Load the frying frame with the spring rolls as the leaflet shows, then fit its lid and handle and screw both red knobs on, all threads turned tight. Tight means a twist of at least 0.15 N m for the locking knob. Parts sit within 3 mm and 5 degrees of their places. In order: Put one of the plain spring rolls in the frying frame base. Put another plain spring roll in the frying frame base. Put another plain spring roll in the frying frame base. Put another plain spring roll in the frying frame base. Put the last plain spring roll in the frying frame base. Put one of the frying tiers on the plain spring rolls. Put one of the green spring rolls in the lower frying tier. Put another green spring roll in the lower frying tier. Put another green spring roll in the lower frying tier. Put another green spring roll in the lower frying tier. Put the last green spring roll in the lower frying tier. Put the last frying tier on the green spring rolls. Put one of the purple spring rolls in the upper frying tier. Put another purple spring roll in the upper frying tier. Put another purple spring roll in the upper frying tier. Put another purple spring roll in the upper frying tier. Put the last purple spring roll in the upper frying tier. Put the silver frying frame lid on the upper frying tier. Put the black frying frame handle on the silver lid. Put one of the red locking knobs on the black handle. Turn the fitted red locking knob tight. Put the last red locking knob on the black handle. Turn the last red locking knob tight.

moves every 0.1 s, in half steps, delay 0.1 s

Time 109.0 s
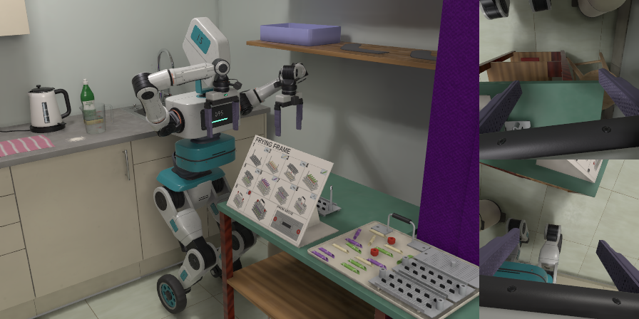C520 R480641726500600500427500432128e409587707 L552657776500600500573500568128e570603848

hold
B500500496
B500500486
B500500472
L499500498 B500500459
R497500499 B500500448
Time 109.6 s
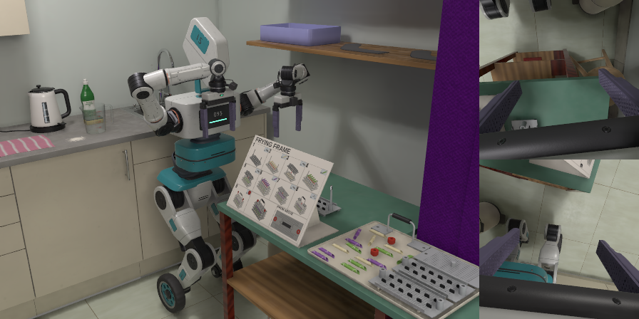C520 R477641725500600500424500435128e404587709 L550657772500600500576500565128e571603842

L499500498 B500500439
B500500432
B500500429
L498500501 B500500428
B500500430
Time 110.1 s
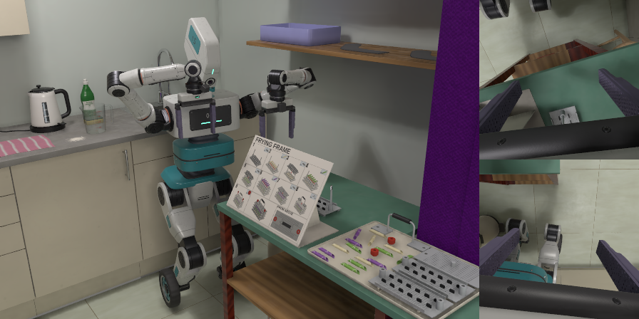C520 R454641721500600500411500455128e380587722 L537657748500600500589500545128e574602812

B500500435
B500500442
B500500451
B500500463
L502500499 B500500477
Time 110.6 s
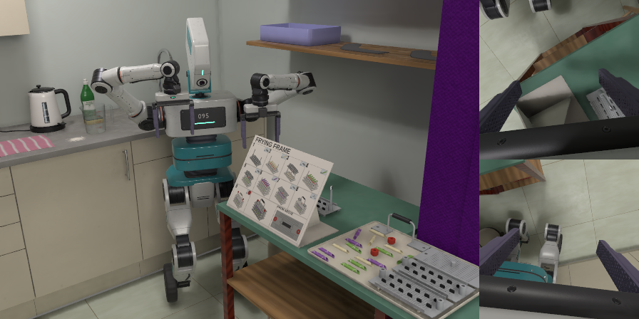C520 R432641722500600500403500478128e360587741 L519657729500600500597500523128e570602782

L503500501 B500500490
R502500499
hold
hold
hold
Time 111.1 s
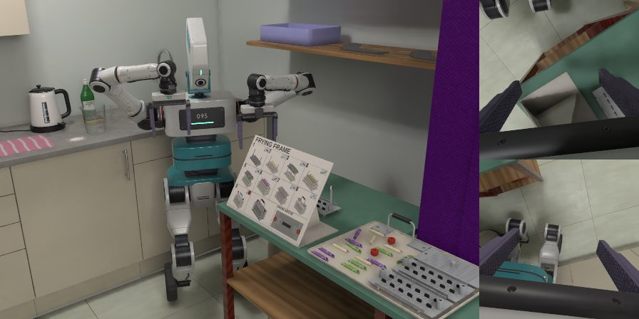C520 R428641723500600500402500482128e357587745 L515657727500600500598500518128e569603777

hold
R500494500e500494500 L500494500e500494500
R500482500e500482500 L500482500e500482500
R500468500e500468500 L500468500e500468500
R500458500e500460500 L500458500e500460500
R500450500e503456501 L500450500e498456501
R500450500e503458501 L500450500e498456501
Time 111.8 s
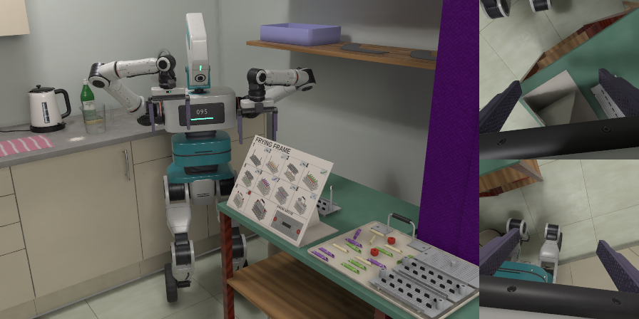C520 R428634723500600500402500482128e358581745 L515650727500600500598500518128e569596777

R500456500e500460500 L500458500e500460500
R500462500e500460500 L500462500e500460500
R500462500e500460500 L500462500e500460500
R500460500e500460500 L500460500e500460500
R500462500e500460500 L500462500e500462500
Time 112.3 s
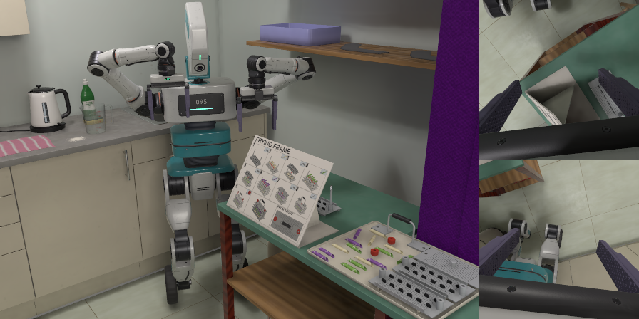C520 R428622723500600500402500482128e358569745 L515638726500600500598500518128e568585778

R500462500e500462500 L500460500e500462500
R500462500e500462500 L500462500e500462500
R500462500e500462500 L500464500e500462500
R500464500e500462500 L500464500e500462500
R500468500e497464499 L500466500e502464499
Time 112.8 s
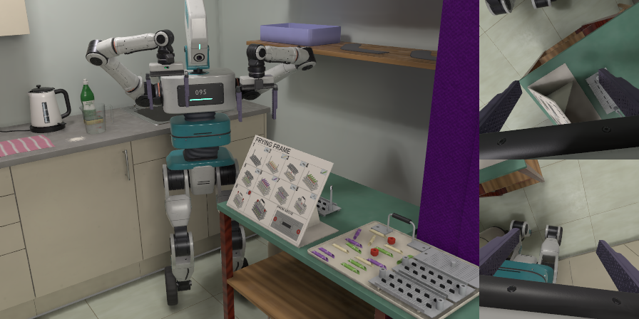C520 R428611723500600500402500482128e358558745 L515627727500600500598500518128e568574777

R500476500e497466499 L500476500e504468499
hold
hold
R500500500 L500500500
hold
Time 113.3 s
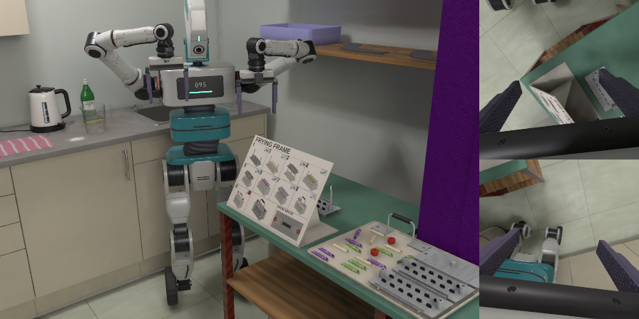C520 R428606723500600500402500482128e358552745 L515622727500600500598500518128e569568777

hold
hold
B502500496
B505500487
B509500477
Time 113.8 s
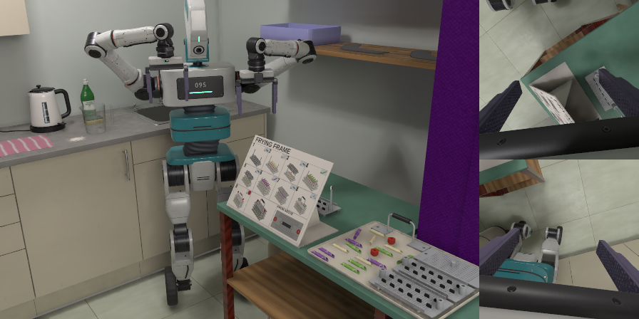C520 R428606723500600500402500482128e357552745 L515622726500600500598500518128e569568777

B513500468
R497500499 L499500498 B517499459
L499500498 B521499451
B524499443
L497500499 B526499437
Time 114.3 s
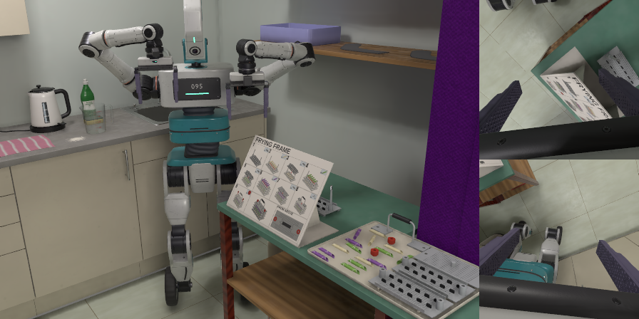C520 R417606719500600500400500496128e350552750 L503622710500600500600500505128e563568753

B528498431
R498500501 B530498427
L497500499 B531498424
B532497422
B532497421
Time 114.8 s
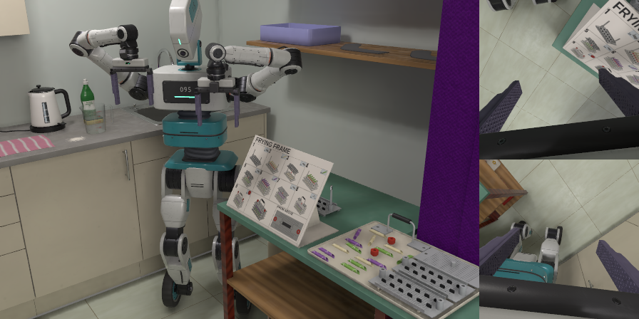C520 R393606715500600500403500523128e337552763 L474622683500600500597500478128e543568708

B532498422
B531498424
B530498427
B528498431
B526498436
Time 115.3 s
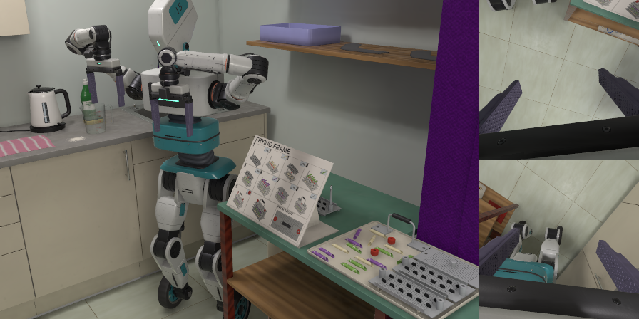C520 R367606718500600500414500550128e327552781 L435622664500600500587500450128e508568668

B524499442
B521499449
R502500499 L502500499 B517499458
B513500467
L503498501 B510500476
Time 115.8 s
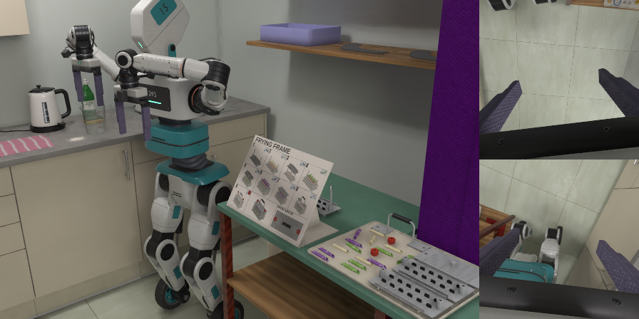C520 R349606725500600500426500567128e324552795 L404622658500600500574500433128e477568646

B506500485
R501500497 L504500499
B503500502
B507500508
L497500499 B513500512
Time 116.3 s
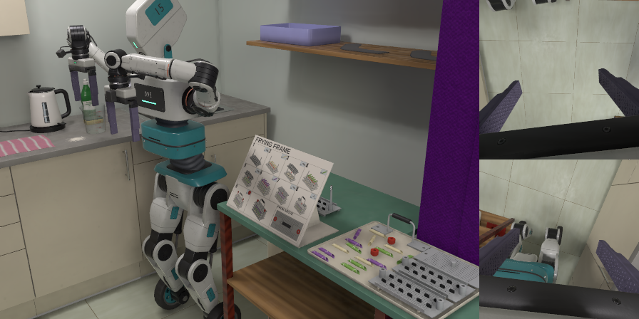C520 R346606727500600500429500571128e323552797 L398622657500600500571500429128e470568641

B518500516
B523501521
B527501525
L501502497 B531501530
R499500498 B536501534
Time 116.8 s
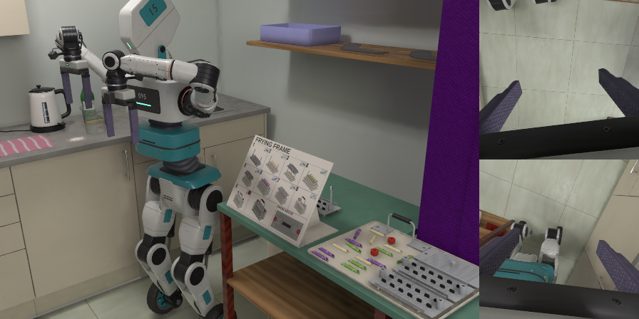C520 R342606715500600500425500566128e314552782 L398621649500600500575500434128e471568637

B540501538
B544501542
B548502545
B552503549
B555503552
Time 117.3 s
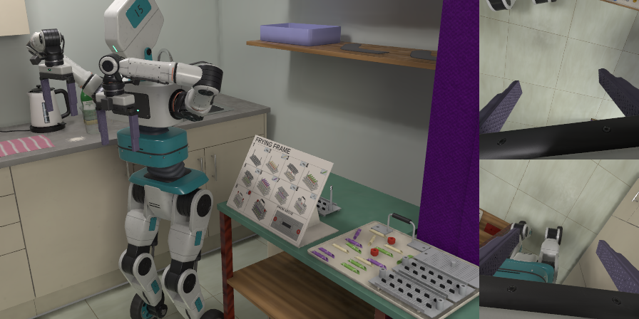C520 R335606686500600500416500555128e297552746 L400622628500600500584500445128e474568627

L502500499 B558503555
B561503558
B563503561
B565504563
B568504564
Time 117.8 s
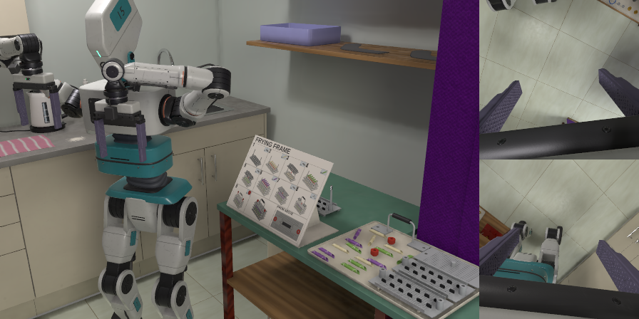C520 R333606637500600500406500534128e283552692 L410621597500600500594500466128e482568613

B570504566
B571504567
R502500499 B571505568
B572505569
B573505570
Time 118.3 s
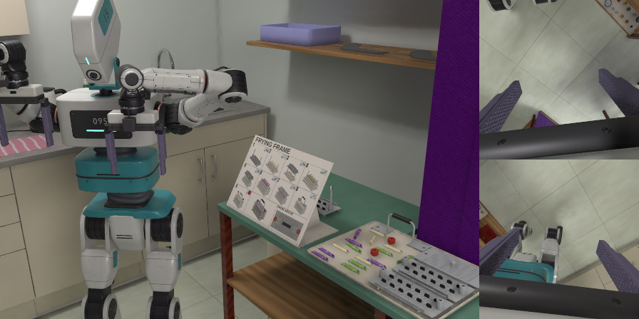C520 R342606590500600500401500511128e282552625 L427622568500600500599500489128e494568600

B573505570
B573505569
L503500501 B572504568
B571504568
B570504567
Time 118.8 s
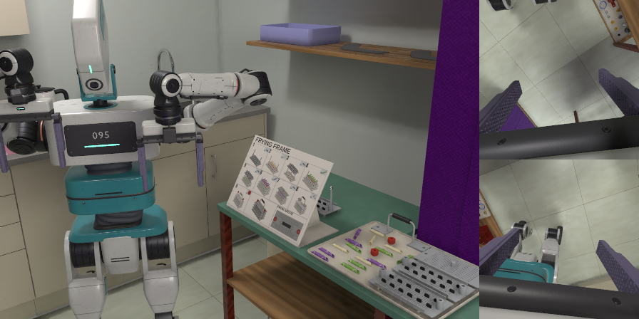C520 R367606540500600500401500484128e299552558 L454622542500600500599500516128e511568590

B568504565
B566504563
B564504561
B562503559
L500500500 B559503556
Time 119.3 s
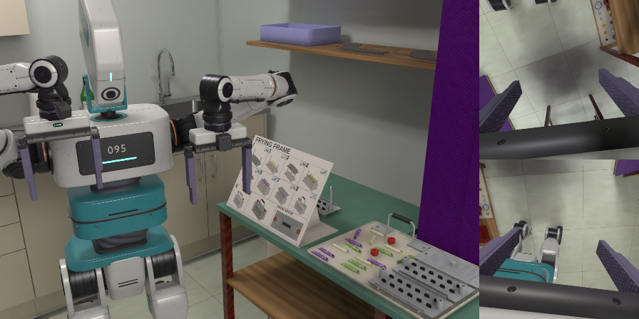C520 R405606498500600500409500458128e331552501 L488622523500600500591500542128e528568586

B556503553
B553503550
B549502547
B545501543
B541501539
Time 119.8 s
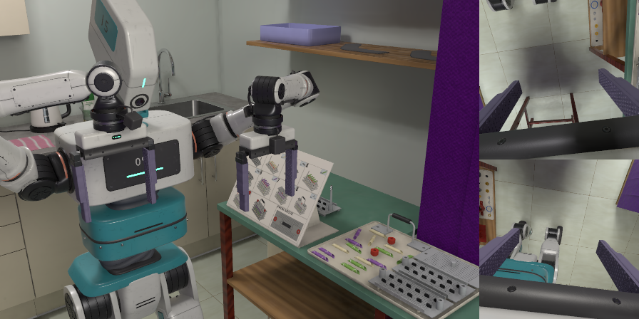C520 R436606476500600500419500442128e366552463 L514622516500600500581500558128e542568585

R498500501 B537501536
L500500500 B533501532
B528501527
B524501522
B519500518
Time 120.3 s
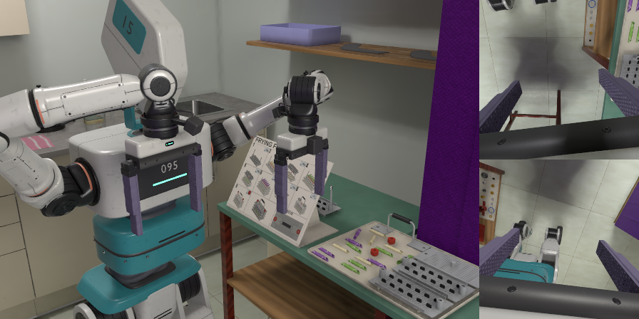C520 R464606462500600500428500430128e393552442 L535622514500600500572500570128e551568586

R498500501 B514500514
B509500509
B504500504
R498498501 B503500504
B506500512
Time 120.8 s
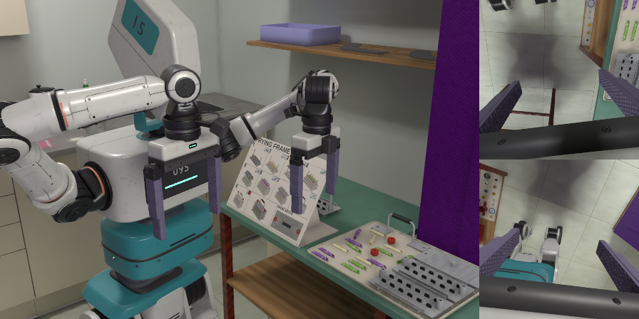C520 R473606459500600500431500427128e403552435 L541622514500600500568500573128e554568586

B512500523
B518500534
B524501544
B528502554
R504500501 B532502561
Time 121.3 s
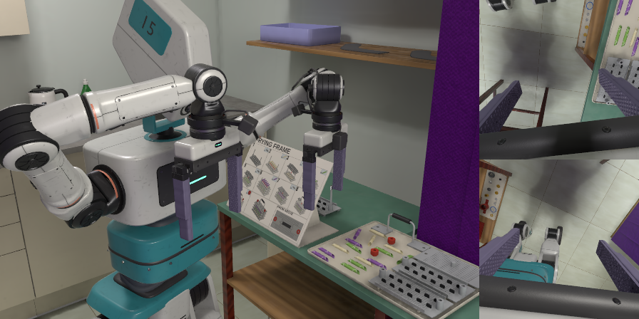C520 R484606459500600500438500422128e420552427 L547622518500600500562500578128e555568593

B535502567
L501500502 B537502571
B538503575
R501500502 B539503577
B539503577
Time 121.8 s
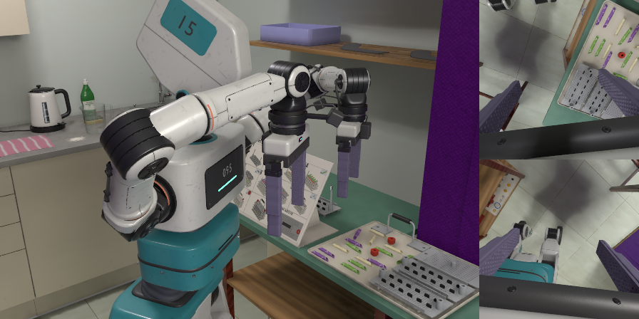C520 R520606462500600500459500409128e467552416 L566622536500600500540500591128e554568612

B538503574
B537502571
B534502566
L500500500 B531502560
B527501552
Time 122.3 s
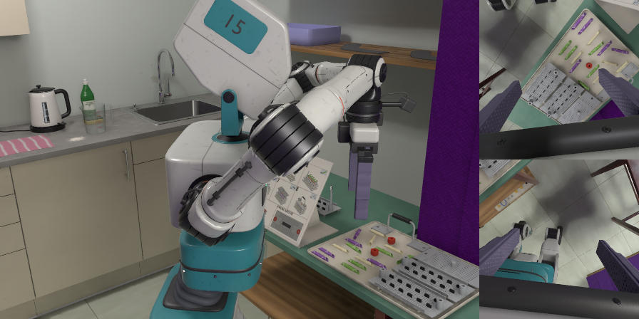C520 R560606480500600500489500401128e519552418 L581622564500600500510500599128e547568630

B522501544
R497500499 B517501534
L499500498 B512500523
R497500499 L499500498 B506500512
L499498496
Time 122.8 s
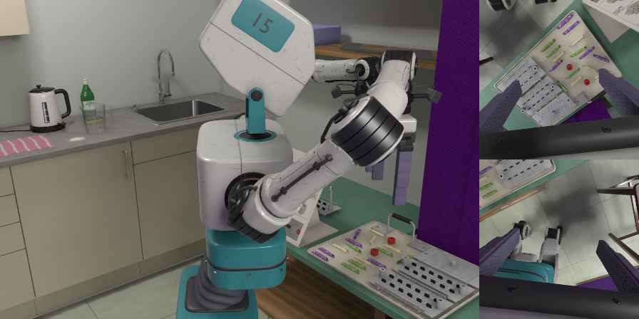C520 R577606493500600500505500400128e546552425 L585622579500600500495500600128e542568639

R497498497
hold
hold
hold
L505520509500498500460
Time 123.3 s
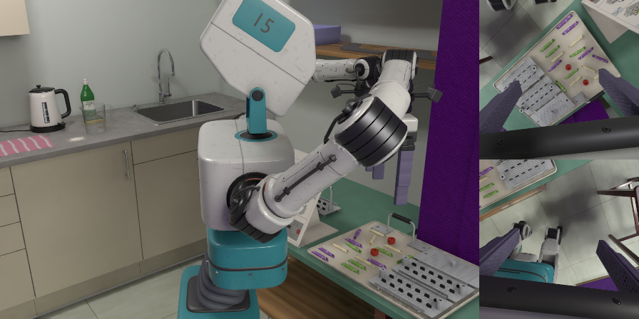C520 R578606493500600500505500400128e547552425 L585621580500600500494500600128e542568639

L513546519500492500460
L520570529500478500460
L525588538500464500500
L528594539500456500460e495534523
L526594542500454500460e495532518
